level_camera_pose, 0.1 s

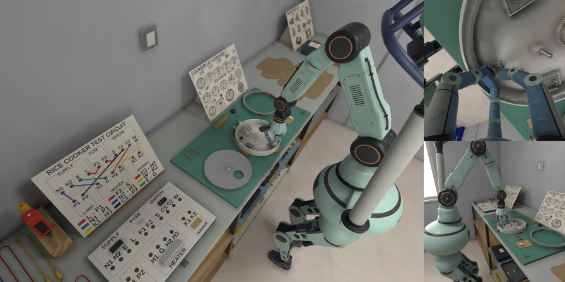R 346 915 838, 0 100 0, 13 0 99, 24, tips 0 -21 147, 14 8 144, -19 12 146. Base. Camera 967, 3 74 67, 100 -4 0
R586729460500600500513500599024t500500500i500500500m500500500 B500500500

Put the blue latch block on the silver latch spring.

R586729459502600499514501599009t500504499m504495498
